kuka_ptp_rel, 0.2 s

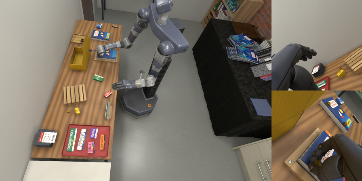R joints 24 25 -37 72 -21 -103 104, 473 -318 53, 0 0 -100, -13 -99 0, 5, tips 20 39 123, 23 52 124, 7 65 125, -10 42 56, -22 41 51. L joints 29 9 17 127 54 -85 -39, 440 298 329, 56 -14 -82, -80 20 -57, 96, tips 15 12 123, 21 -106 124, 4 -106 125, -13 -107 122, -28 -104 102. Torso joints 666. Base. Camera 673 878 1322, -29 -45 -85, -93 34 14

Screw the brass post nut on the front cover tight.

R: PTP_REL {A1 -0.03, A2 0.04, A3 0.02, A4 -0.16, A5 0.04, A6 0.10, A7 0.03}
R: GRIP(9.0)
R: SET_thumb({thumb_x 0.5, thumb_y -4.2, thumb_z 0.4})
R: SET_index({index_x 0.3, index_y 3.3, index_z 0.5})
R: SET_middle({middle_x 0.1, middle_y 3.8, middle_z 0.1})
L: PTP_REL {A1 -0.06, A2 0.01, A3 -0.05, A4 -0.01, A5 -0.10, A6 0.05, A7 0.04}
